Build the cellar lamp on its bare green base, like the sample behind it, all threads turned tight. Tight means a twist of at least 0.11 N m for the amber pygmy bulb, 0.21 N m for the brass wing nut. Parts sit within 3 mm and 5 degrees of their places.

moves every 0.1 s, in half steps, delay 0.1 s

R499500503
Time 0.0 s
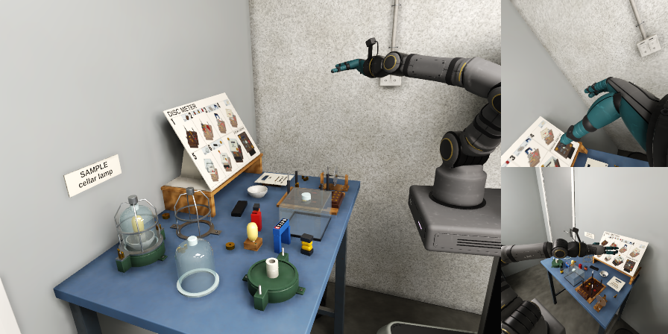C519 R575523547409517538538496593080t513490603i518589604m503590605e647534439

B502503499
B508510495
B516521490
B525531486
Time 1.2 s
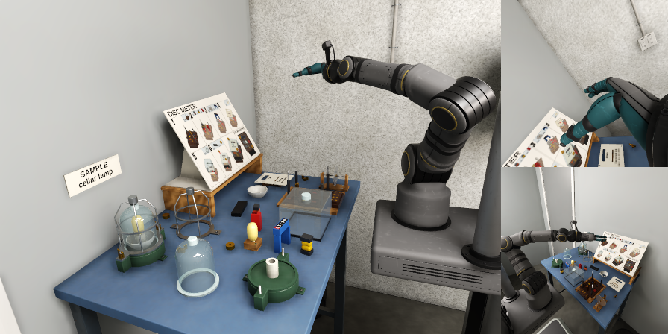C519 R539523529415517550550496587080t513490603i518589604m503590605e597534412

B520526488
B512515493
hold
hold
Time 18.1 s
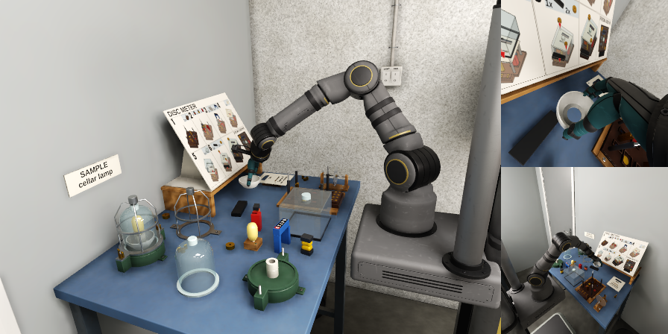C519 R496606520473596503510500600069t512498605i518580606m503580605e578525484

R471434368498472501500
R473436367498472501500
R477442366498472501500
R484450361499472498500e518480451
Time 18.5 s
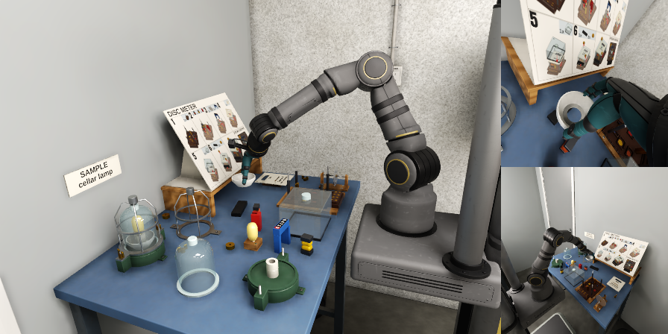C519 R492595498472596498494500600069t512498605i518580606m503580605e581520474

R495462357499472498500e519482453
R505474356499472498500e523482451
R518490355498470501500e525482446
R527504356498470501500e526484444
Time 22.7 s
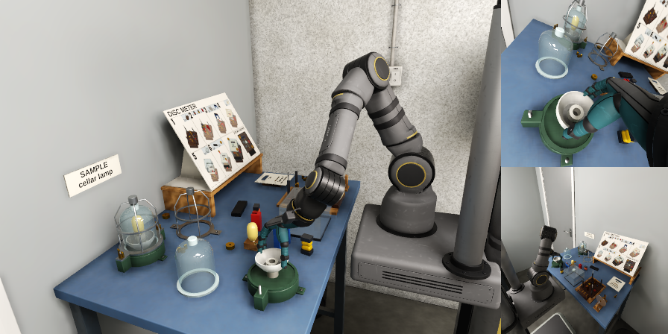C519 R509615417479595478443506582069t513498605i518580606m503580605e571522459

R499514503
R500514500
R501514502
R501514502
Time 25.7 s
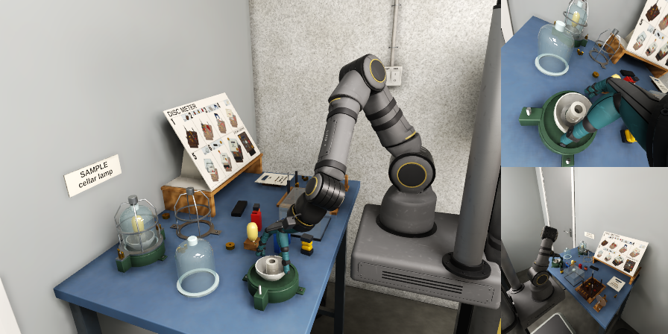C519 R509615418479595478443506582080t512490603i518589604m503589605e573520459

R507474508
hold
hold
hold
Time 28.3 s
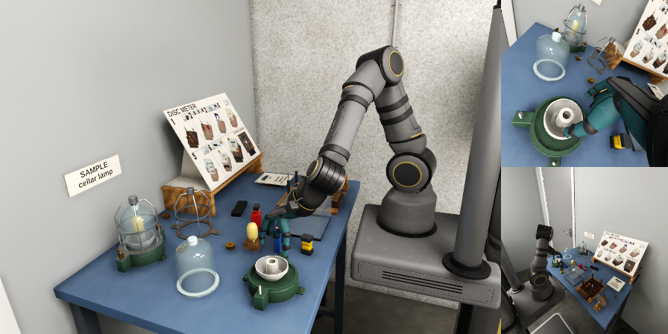C519 R509610423483596479434505575041t513504605i513578605m505537563e583516459

R474482575514422493500t500505500i500494500e588482419
R472484576516422496500i500499500e556492437
R470484569515430501500t500507500i500496500m500500499
R473482561512438504500t500501500i500498500
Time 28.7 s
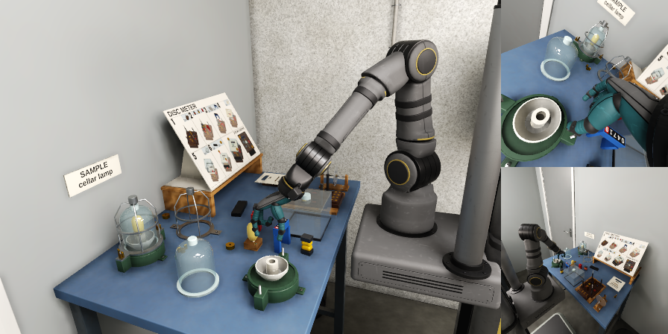C519 R506608434496598482409504542032t513510605i513571605m505537563e594514449

R478486557511446502500t500502500i500495500
R481490554511448502500t500498500i501500500
R483494553513448502500i500501500m500500501
R482494551513448502500
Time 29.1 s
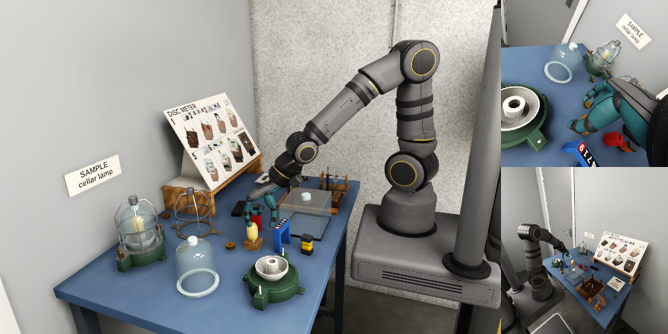C519 R503606443500599487401501513028t513511605i513567605m505537562e593514453

R481496554513444502500
R478496561514436503500
R477498566513434506500
R481498558513440506500
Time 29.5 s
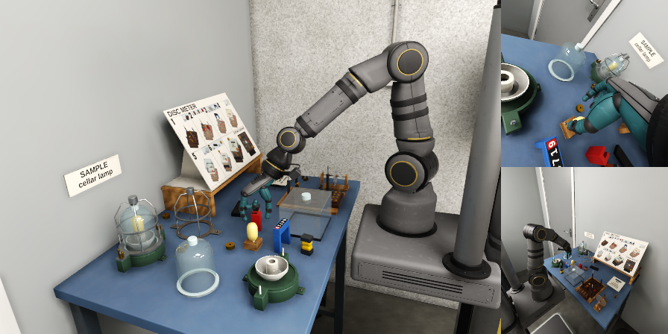C519 R500605452502600495402501482030t512510605i513569605m505537563e588515459

R486498543508456505500
R492498526505474502500
hold
hold
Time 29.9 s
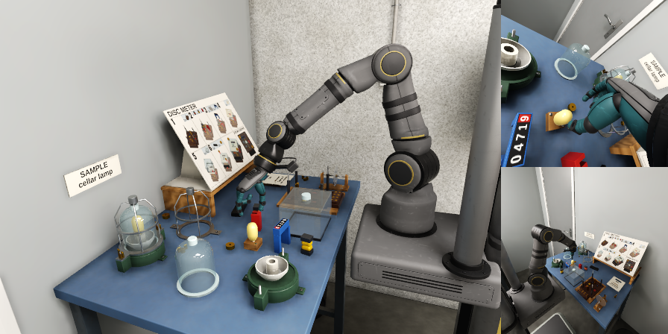C519 R497605459500600499409500459030t512510605i513569605m505537563e586516464

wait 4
R500502500
hold
hold
R500500500
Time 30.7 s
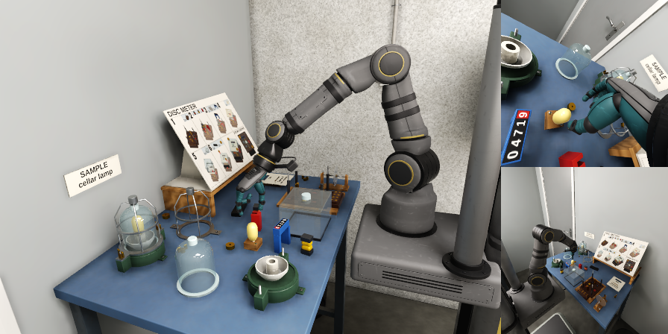C519 R497605459500600500409500458030t512510605i513569605m505537563e585517464

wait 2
R500518500
R502538499
R502554499
R502558499t500503500i500497500
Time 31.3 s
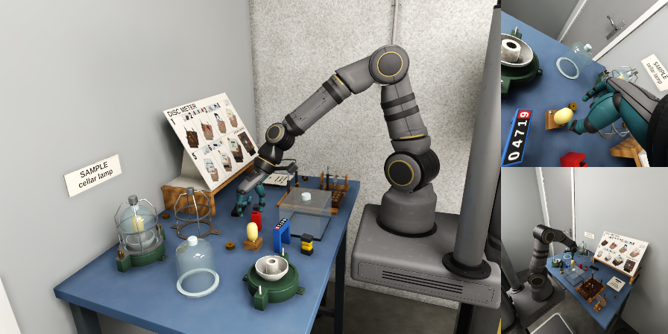C519 R498608459500600500409500458030t512510605i513569605m505537563e584518467

R500556500m500500499
R500550500t501508499i501492499m500500498
R500534500t500502500i500498500m500500499
Rt500499500i500501500m500500501
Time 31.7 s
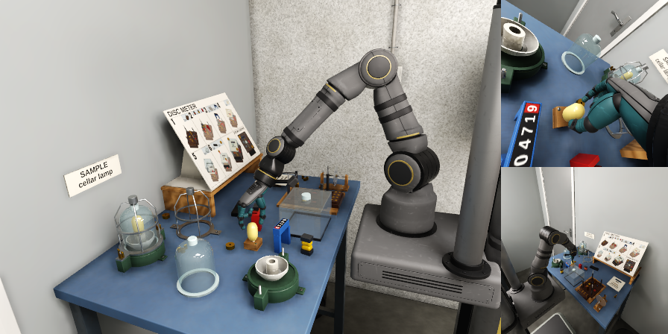C519 R498617459500600500409500458022t513515604i513563605m505537562e579520472

Rm500500501
hold
hold
Rt500505500i500495500
hold
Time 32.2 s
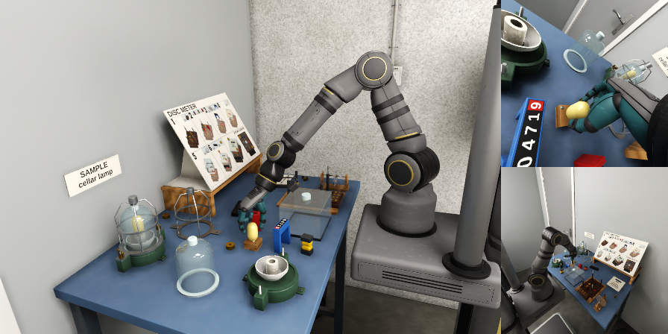C519 R498619458500600500409500458025t513513605i513565605m505537562e579520473

Rt500505500
Rt500505500i500496500
Rt500504500i500496500
Rt500504500i500496500
Rt500501500i500499500
Rt500505499i500495499m500500499
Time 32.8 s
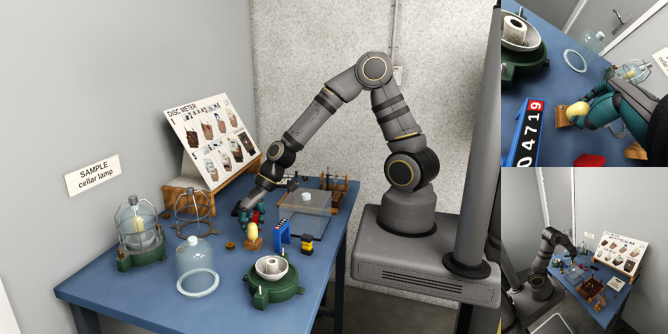C519 R498619458500600500409500458016t513520605i513559605m505537562e579520473

Rt501509498i501491498m500500497
Rt500511497i501490497
Rt501511497i502489497m500500497
Ri501489498m500500497
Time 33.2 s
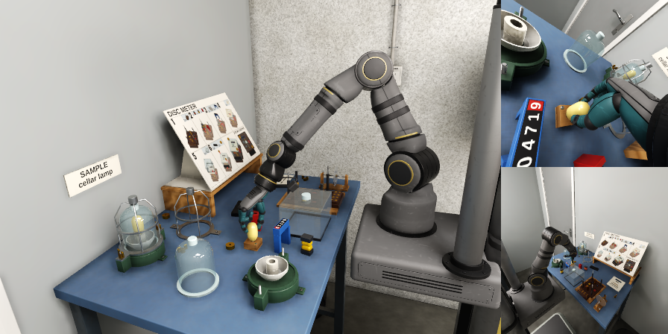C519 R498619458500600500409500458014t513521604i513558605m505537559e579520473

hold
Rm500500497
hold
hold
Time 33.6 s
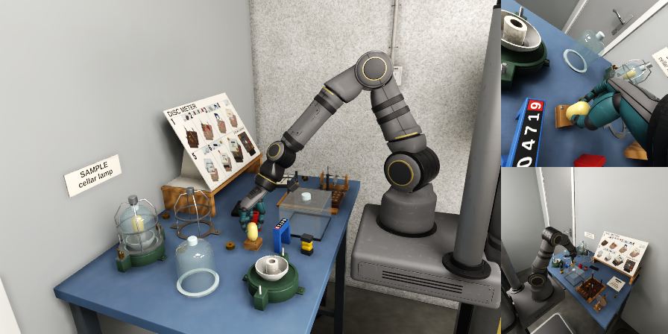C519 R498619458500600500409500458014t513521604i512558605m505537556e579520473

R501476502m500500498
R500452500500496500500
R502432493500482500500
R504428482500464500500t500510498i502489497m500501498
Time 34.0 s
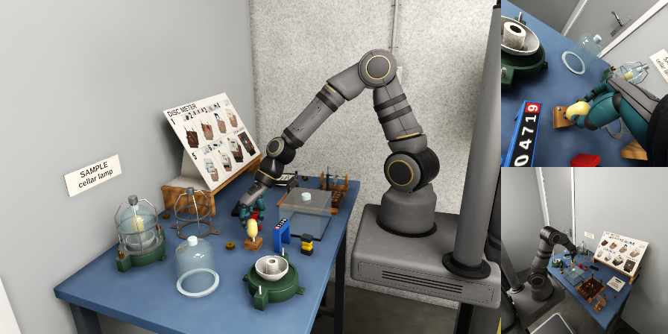C519 R498613458500600500410500456014t513521604i512558605m505537554e582519469

R508434469500440500500
R510442458500422500500
R513448453500410500500
R514450450500404500500
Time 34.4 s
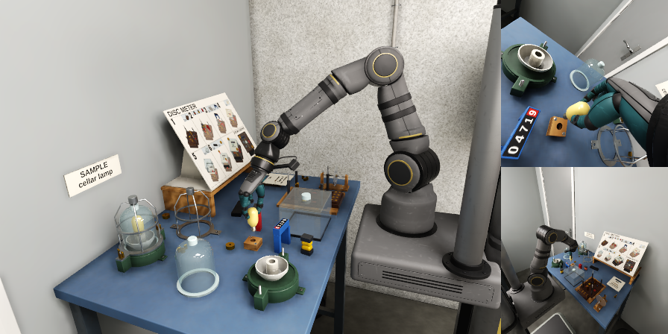C519 R499603452500600500433500426015t513520604i513558605m505538553e583518469

R515452448499402498500
R515454448499402498500
R514460446499402498500
R514466446498402501500
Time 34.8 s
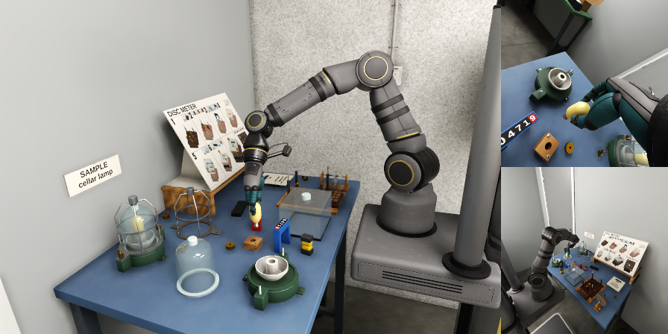C519 R501596443500600501481501402015t513520604i513558605m505538553e576522473

R516474443498402501500
R517482443500402500500
R516490439499402498500
R517498436499404498500
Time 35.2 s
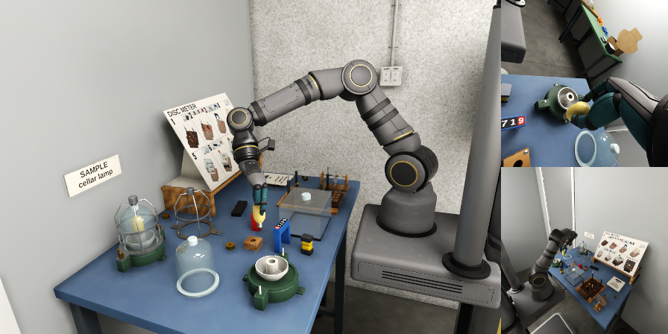C519 R504592434500600500535500406015t513520604i513558605m505538553e566528474

R517506434499404498500
R518512434500404500500
R517518436500404500500
R516524439500410500500
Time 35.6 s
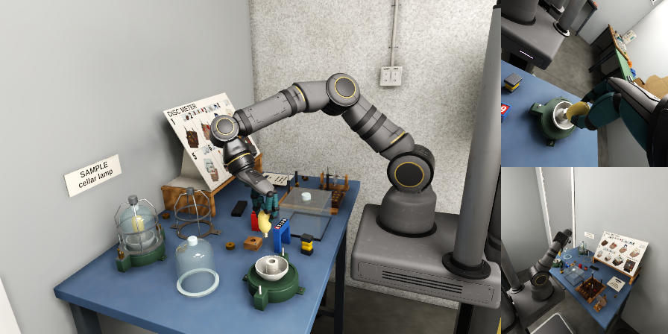C519 R507594423500600500578500438015t513520604i513558605m505538553e555535469

R513536453500432500500
R510544469500454500500
R505536485
hold
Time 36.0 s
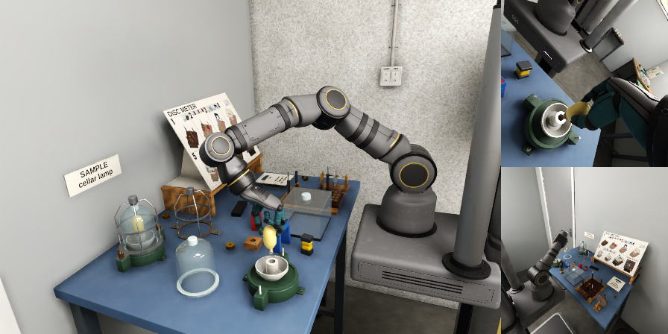C519 R508600417500600500594500466015t513520604i513558605m505538553e549541463

hold
Rt502512498
hold
hold
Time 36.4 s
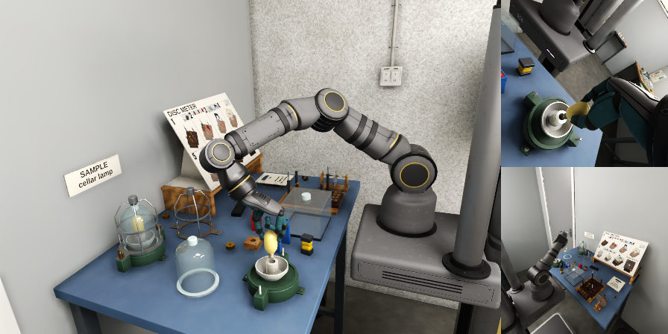C519 R509601416500600500594500467015t513521605i513558605m505538553e548541462

hold
hold
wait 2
Re505490490
Re511482477
